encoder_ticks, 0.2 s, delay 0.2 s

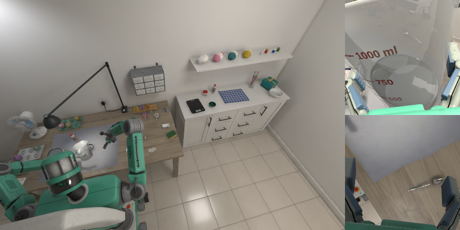R joints 128 9 37 102 -45 -22 4, 528 -37 154, 20 37 -91, 77 -63 -9, 116. L joints 105 45 27 103 67 -45 39, 522 201 102, 37 -92 -17, -82 -40 41, 109. Torso joints 315. Base. Camera -252 -450 1316, 63 -13 -76, -22 -97 -1
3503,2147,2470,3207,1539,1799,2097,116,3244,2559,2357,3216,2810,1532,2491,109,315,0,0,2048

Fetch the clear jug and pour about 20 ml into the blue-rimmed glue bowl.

3504,2147,2470,3208,1539,1800,2098,116,3223,2494,2326,3167,2806,1504,2688,90,315,0,0,2048
